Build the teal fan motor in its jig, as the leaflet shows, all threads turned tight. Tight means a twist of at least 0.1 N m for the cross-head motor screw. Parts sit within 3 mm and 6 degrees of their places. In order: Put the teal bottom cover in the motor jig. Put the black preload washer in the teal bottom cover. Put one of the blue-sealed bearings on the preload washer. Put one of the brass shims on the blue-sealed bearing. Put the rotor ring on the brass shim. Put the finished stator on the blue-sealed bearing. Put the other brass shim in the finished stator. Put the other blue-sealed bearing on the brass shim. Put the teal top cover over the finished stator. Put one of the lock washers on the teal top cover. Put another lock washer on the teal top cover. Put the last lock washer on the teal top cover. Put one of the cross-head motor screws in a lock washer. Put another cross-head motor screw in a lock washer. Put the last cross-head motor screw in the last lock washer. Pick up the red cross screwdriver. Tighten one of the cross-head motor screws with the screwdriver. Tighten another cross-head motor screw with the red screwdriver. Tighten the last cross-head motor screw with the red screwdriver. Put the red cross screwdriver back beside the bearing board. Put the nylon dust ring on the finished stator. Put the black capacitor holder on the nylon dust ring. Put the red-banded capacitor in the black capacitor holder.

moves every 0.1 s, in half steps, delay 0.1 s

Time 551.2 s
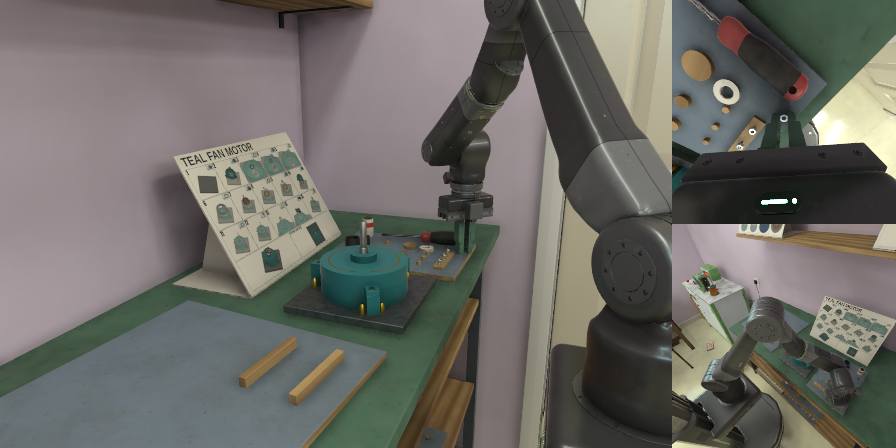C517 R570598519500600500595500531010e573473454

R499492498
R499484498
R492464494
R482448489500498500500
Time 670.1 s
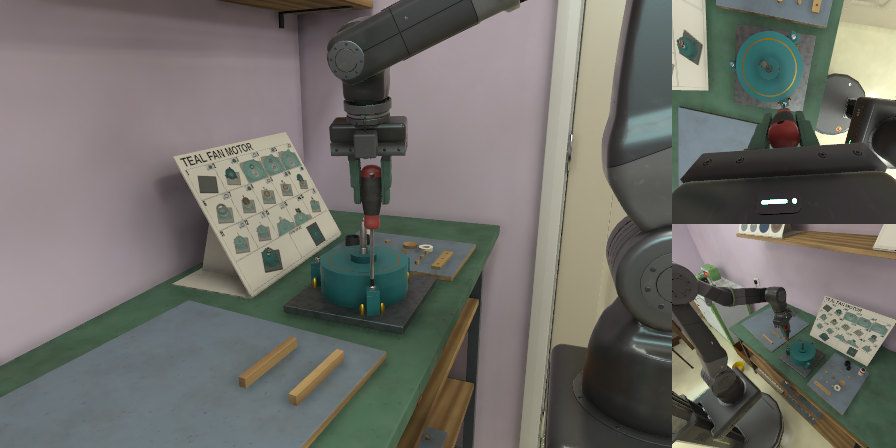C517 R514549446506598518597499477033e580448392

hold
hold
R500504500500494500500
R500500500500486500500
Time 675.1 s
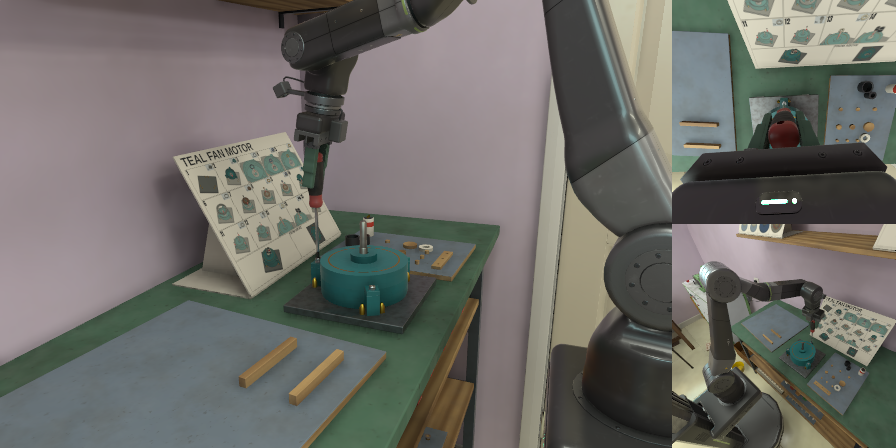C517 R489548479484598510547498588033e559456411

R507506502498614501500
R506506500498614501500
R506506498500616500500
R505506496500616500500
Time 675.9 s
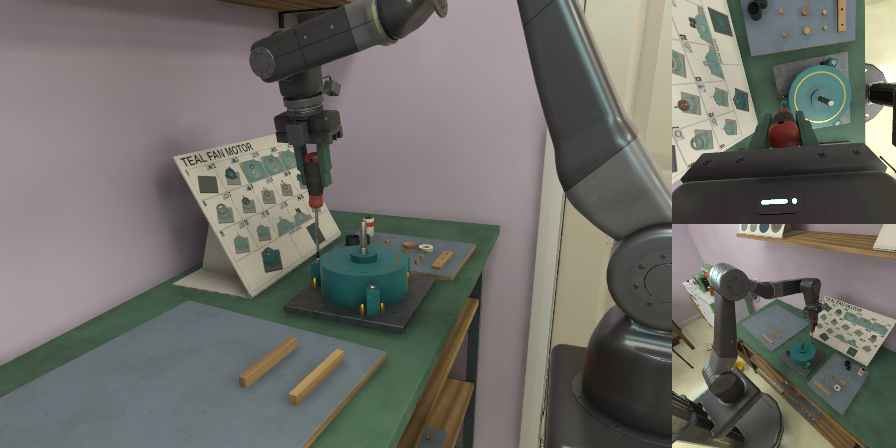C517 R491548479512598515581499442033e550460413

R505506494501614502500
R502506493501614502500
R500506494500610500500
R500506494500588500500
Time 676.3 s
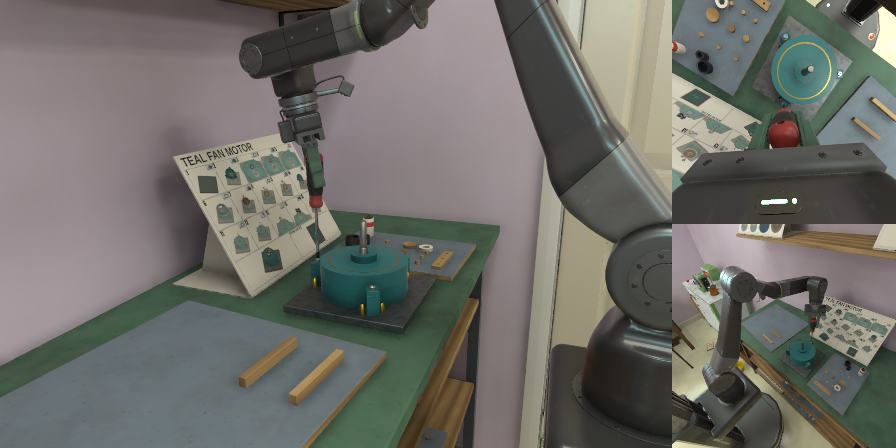C517 R492548478519598500510499401033e545464417

R501506496501562502500
R501506496501534502500
hold
hold
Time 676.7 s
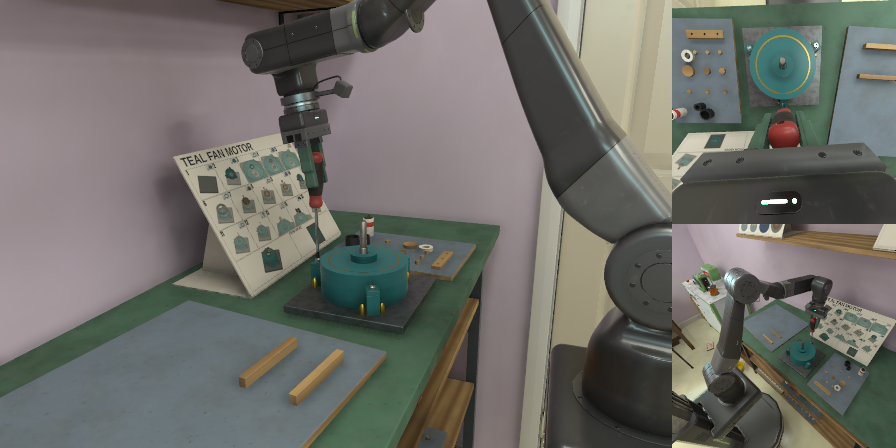C517 R491548477517598492463498407033e545465420

R501496498500492500500
R502486499500480500500
R502486499500464500500
R502492499502448499500
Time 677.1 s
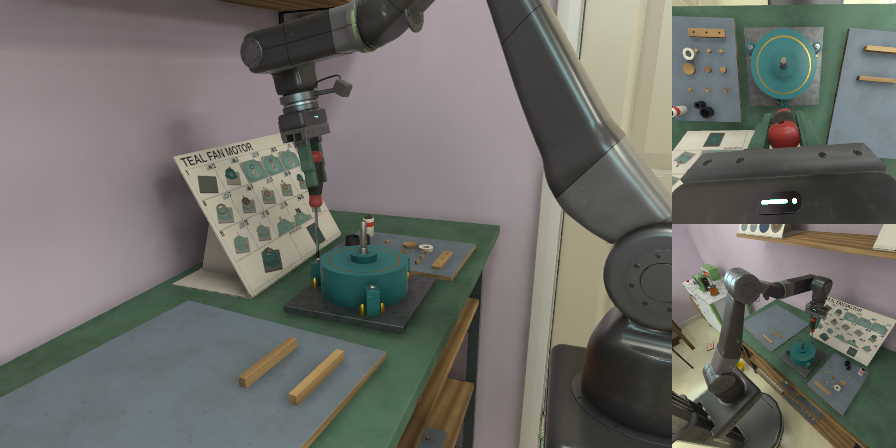C517 R491547478517598493469498405033e545465419

R502498501502422499500
R502498501500398500500
R501498502501388502500
R499498502501384502500
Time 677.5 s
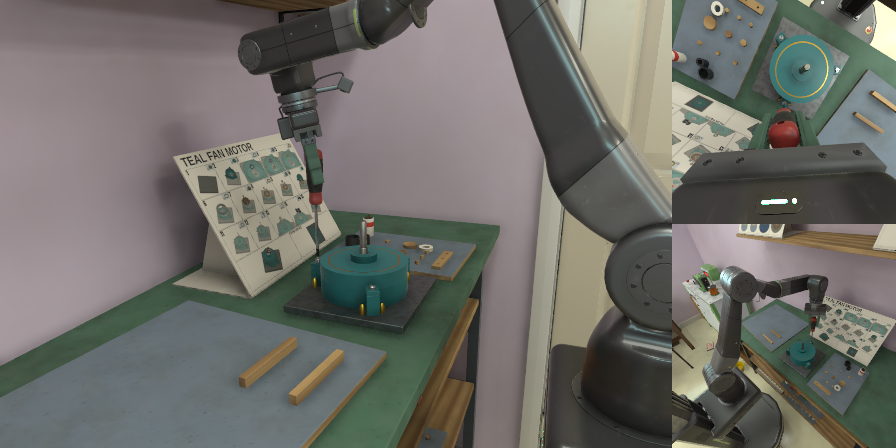C517 R491547478519598502513499401033e546463416

R499498504500384500500
R499498502500384500500
R496498501500384500500
R496498499502386499500
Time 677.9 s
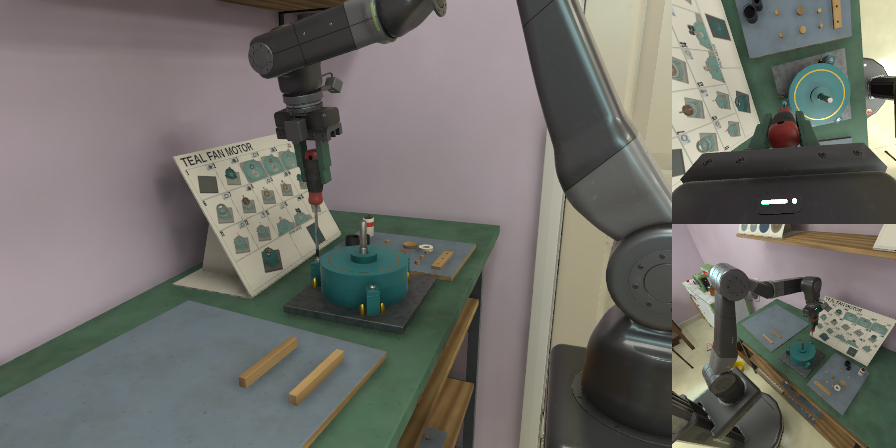C517 R491547479509598516589499455033e551459412

R496498499502386499500
R498498499500384500500
R499498498500384500500
R497498497500384500500
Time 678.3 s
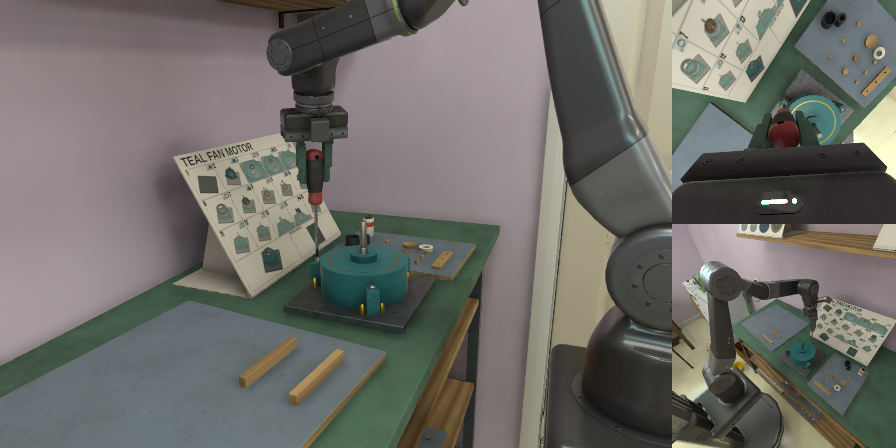C517 R490547479494598518592499539033e557456410

R496498495500384500500
R498498494502384499500
R500498494502384499500
R502498493500384500500
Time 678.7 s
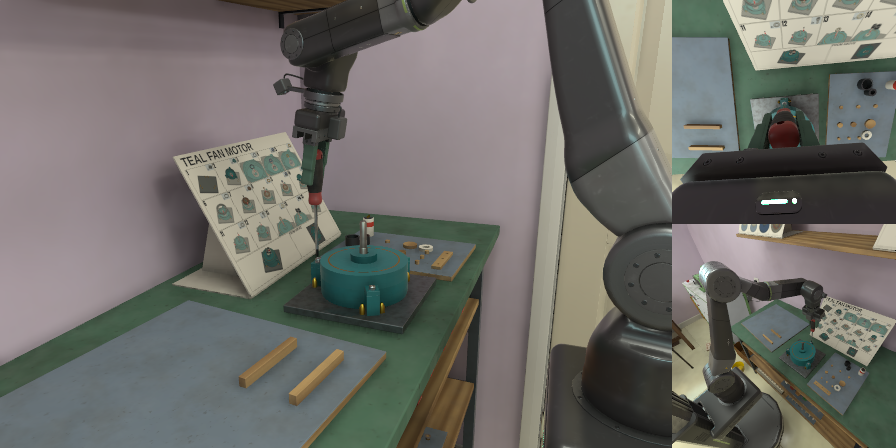C517 R489547479482598507531499595033e559456412

R502498493500384500500
R504498493500384500500
R504498493502384499500
R505500494502390499500
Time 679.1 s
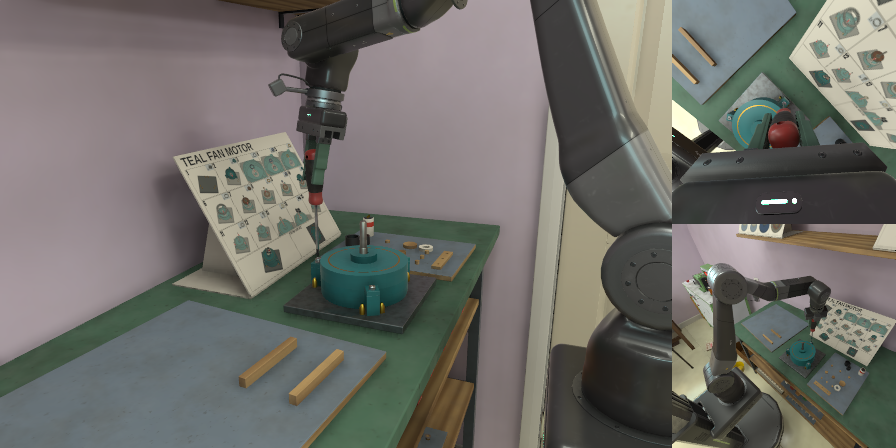C517 R489547477483598491447499585033e557458416

R505498496500412500500
R505498496500438500500
R503500497500468500500
R501502498500490500500
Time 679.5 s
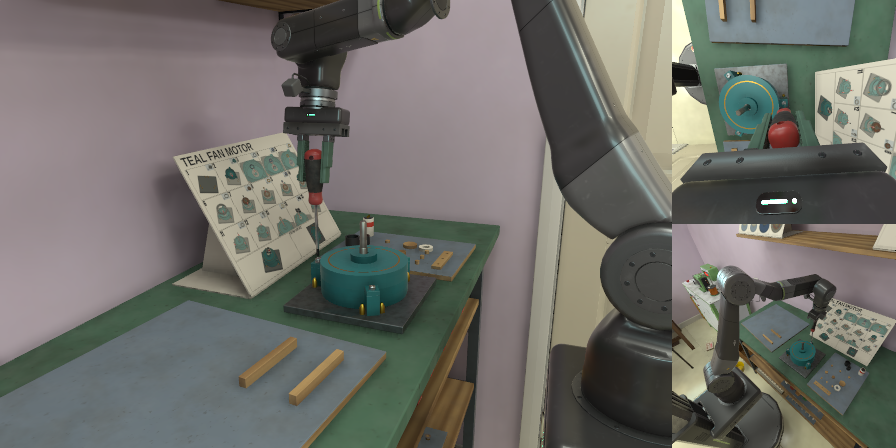C517 R490547477492598483406499535033e553461420

R499506498
R501508498500504500500
R501506498500524500500
R500504500501548502500
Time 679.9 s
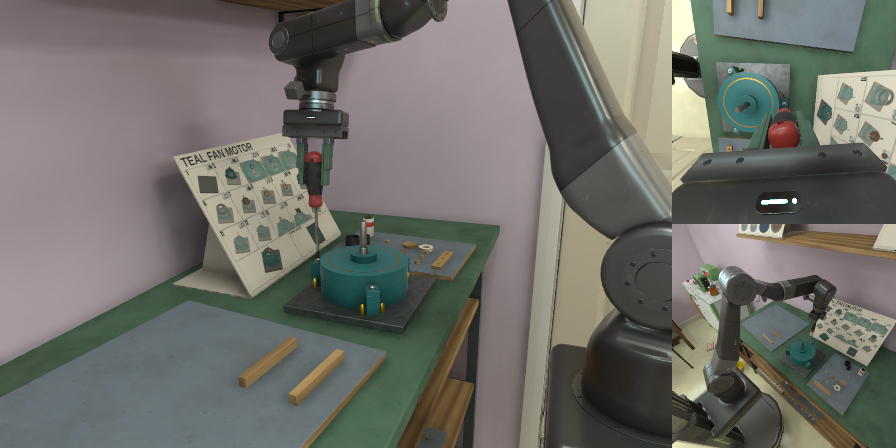C517 R490548477493598482405499531033e552462420

R499504502500580500500
R497504503500604500500
R499504502502616499500
R499504502502620499500
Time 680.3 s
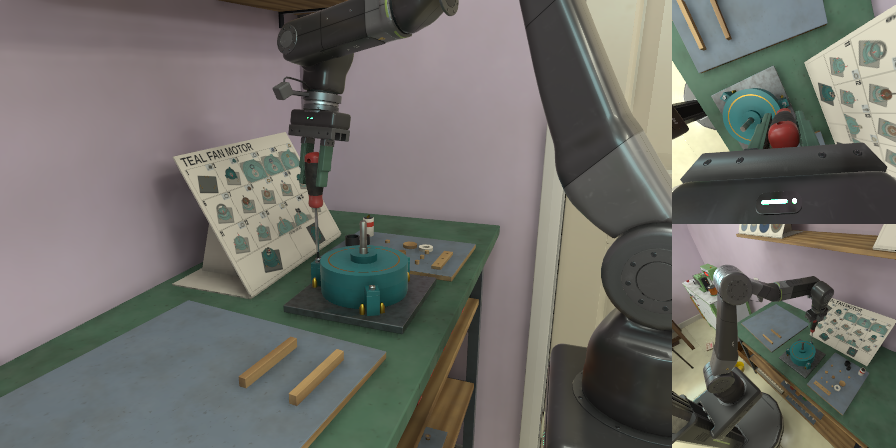C517 R489548477485598488435499576033e555459418

R501504504500620500500
R502504506498618501500
R504504505498618501500
R505504503500618500500
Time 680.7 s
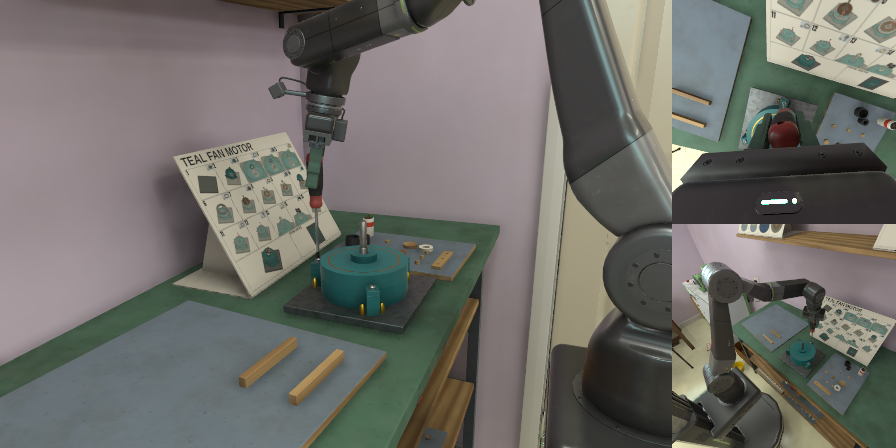C517 R489548478481598505517498599033e559456412

R504504501500618500500
R506504500498620501500
R506504500498620501500
R506504498498618501500
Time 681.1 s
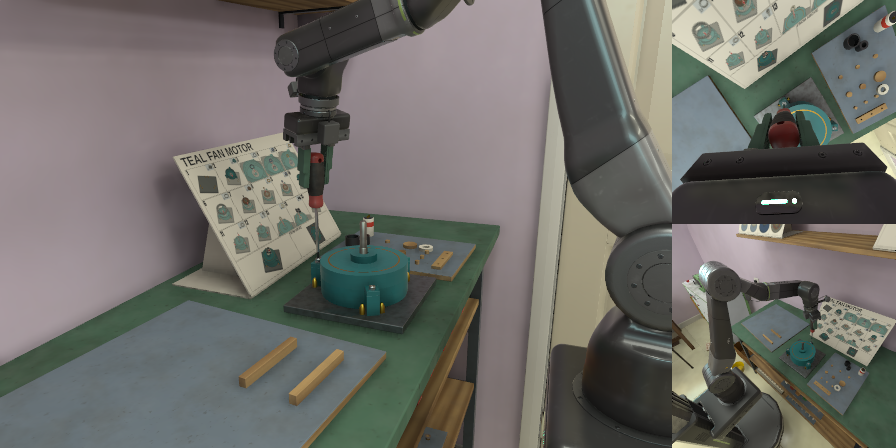C517 R490548479492598517587499550033e557456410

R506504498498618501500
R507504496501620502500
R507504496501620502500
R505504494501618502500
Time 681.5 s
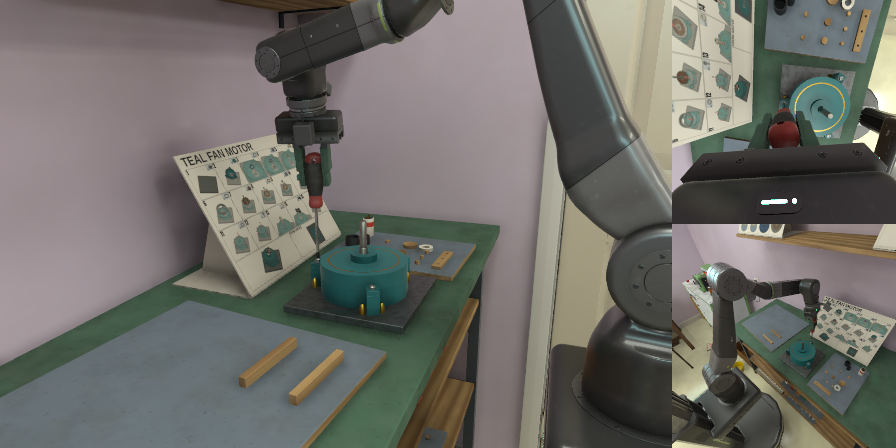C517 R491548479508598517594499465033e551459412

R505504494501618502500
R504504493501620502500
R502504493501620502500
R500504494500614500500
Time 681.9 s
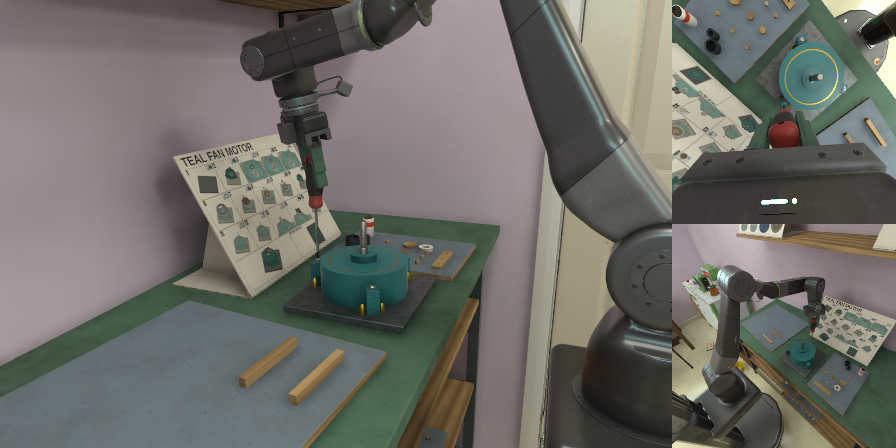C517 R492548478518598505533499406033e546463416

R500504494500592500500
R501504496501564502500
R501504496501534502500
hold
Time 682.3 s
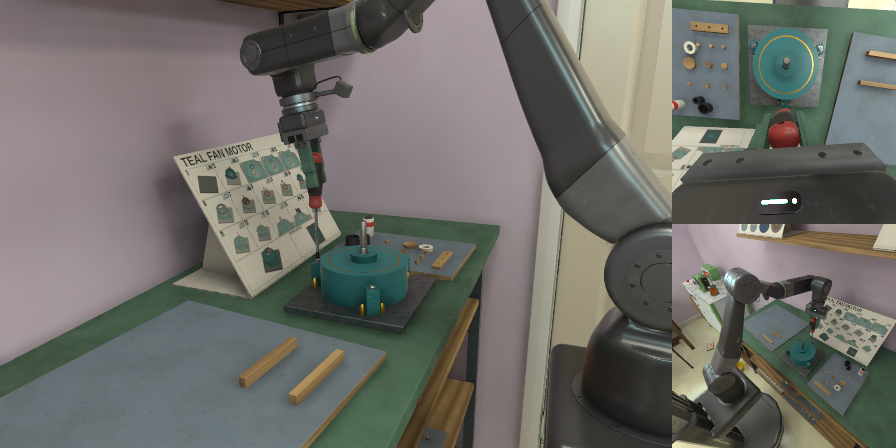C517 R491548477517598492467498405033e545465420

hold
hold
R501494498501492502500
R502486499501482502500
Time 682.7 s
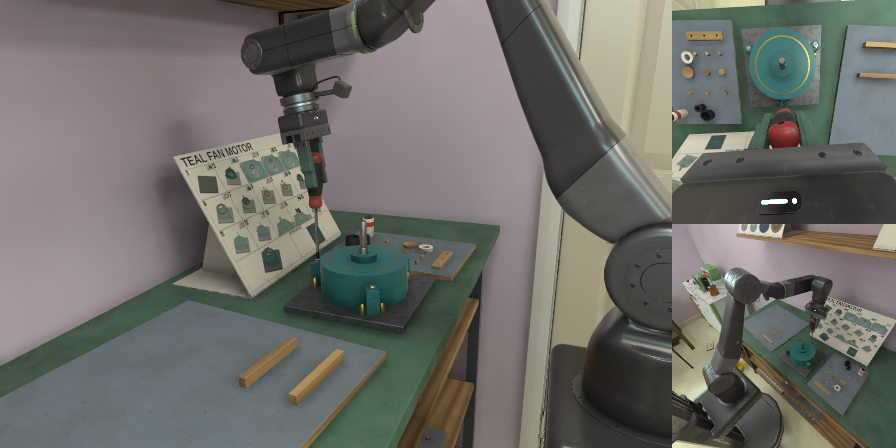C517 R491548477517598492463499407033e545465420

R504486499501466502500
R504492499500448500500
R502498501502422499500
R501498504502398499500
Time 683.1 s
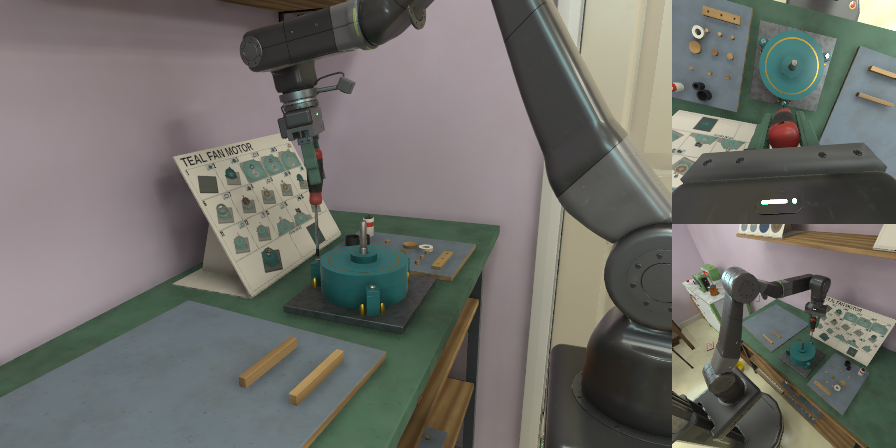C517 R492547478518598496487498401033e546464418

R501498504500386500500
R499498502500384500500
R499498502500386500500
R499498502500386500500
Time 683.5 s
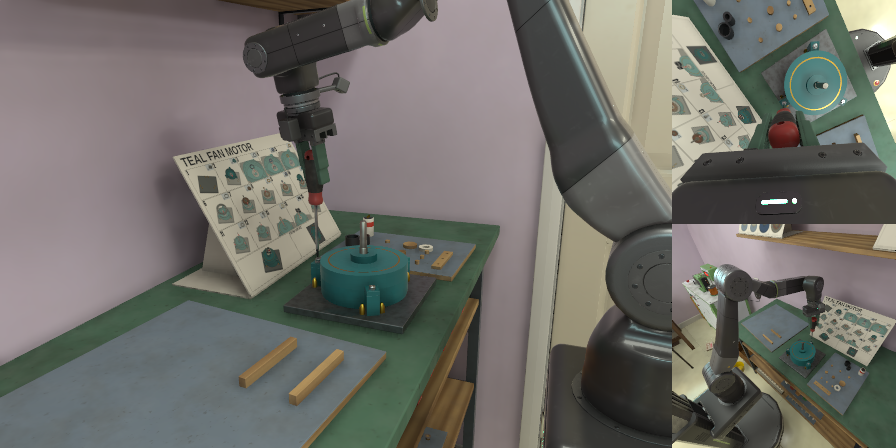C517 R491547479515598511563499422033e548461414

R496498501500384500500
R496498501500384500500
R496498499500384500500
R498498499500384500500
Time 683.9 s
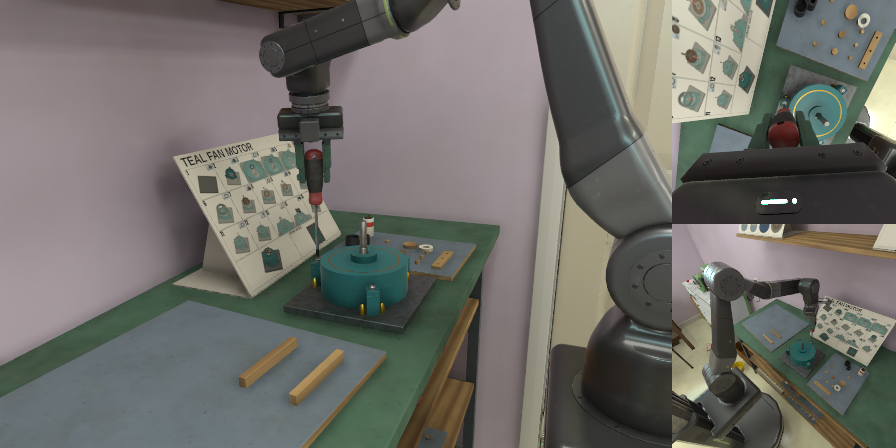C517 R490547479502598518600499497033e554458411

R497498497500384500500
R496498495500384500500
R498498494500386500500
R498498494500386500500
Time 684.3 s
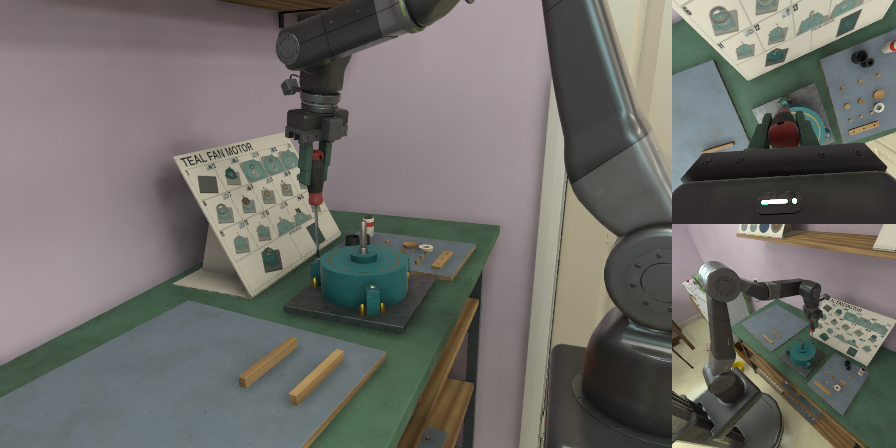C517 R489547479486598512559499581033e558456411

R500498494500384500500
R500498494502384499500
R502498493502384499500
R504498493500384500500
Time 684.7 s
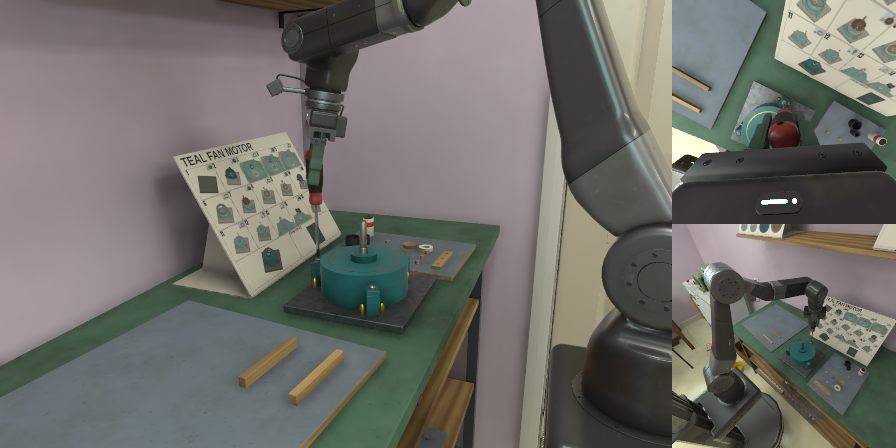C517 R489547478482598498478498597033e558457414

R504498493500384500500
R505500494500388500500
R505498494500412500500
R505500496500438500500
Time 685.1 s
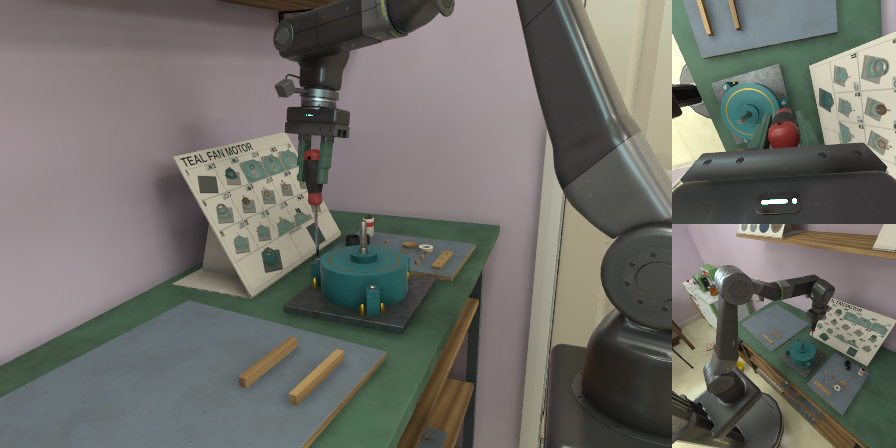C517 R489547477490598485413499549033e554460419

R503500497501468502500
R503502497500490500500
R501504498
R501508498500504500500
